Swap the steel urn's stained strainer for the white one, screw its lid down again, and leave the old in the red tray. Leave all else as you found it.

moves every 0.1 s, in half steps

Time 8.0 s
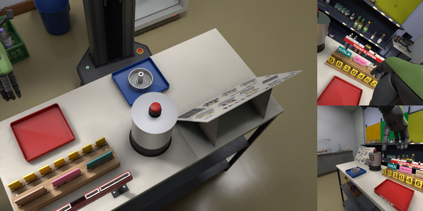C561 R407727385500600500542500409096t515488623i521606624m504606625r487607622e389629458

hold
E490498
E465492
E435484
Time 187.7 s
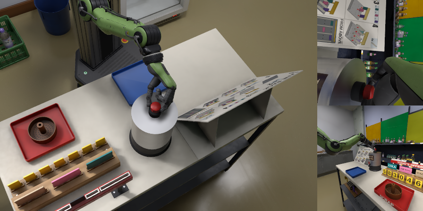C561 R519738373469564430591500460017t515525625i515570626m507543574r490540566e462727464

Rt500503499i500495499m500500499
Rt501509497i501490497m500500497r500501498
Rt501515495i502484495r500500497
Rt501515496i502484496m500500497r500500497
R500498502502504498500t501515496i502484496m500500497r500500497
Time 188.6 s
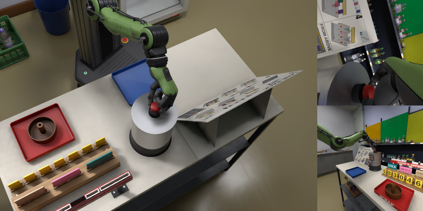C561 R519737373466587464572499430014t514527624i515568625m507544567r490540559e470720458

R495494489545590445500m500500497r500501498
R491496493533594441500
R488496497521596440500
R488498499511596437500t503514496m500501498r500501499
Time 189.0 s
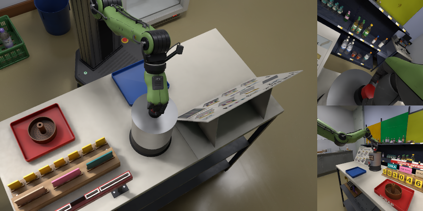C561 R519737372497600499510499401014t514528624i515568625m507544564r490541557e475711453

R490500503498594431500
R487502507486586428500
R489504509478566431500r499501499
R491504509477544441500
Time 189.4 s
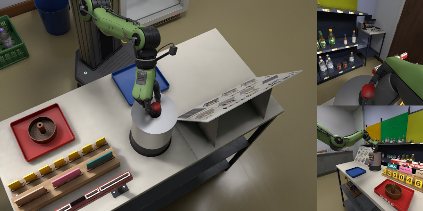C561 R518737372541589479456499410014t515528624i515569625m507545563r490543556e464719457

R495502507484522464500
hold
hold
R502498502500500500500
Rt501511498i502487497
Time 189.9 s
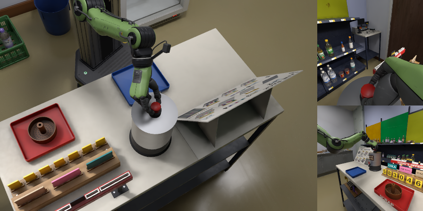C561 R518738372549583472451500413014t515528624i515569625m507545563r489543556e459723460

R502498502504498504500t500504499i500496499
R504498500507494513500t500499500i500501500
R508496497514478534500t500498500i500502500
R509496495524458557500t500497500i500503500
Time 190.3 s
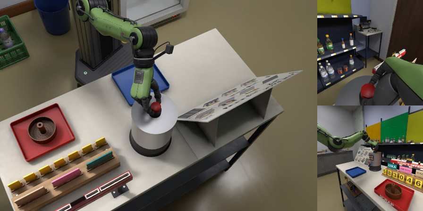C561 R518738373540589480457499410017t515526624i515571625m507545563r489543556e463720458

R511496493520434569500t500497500
R513496495512416570500i500502500
R510498501500406568500i500501500
R507498505490404565500t500499500m500500501r500500501
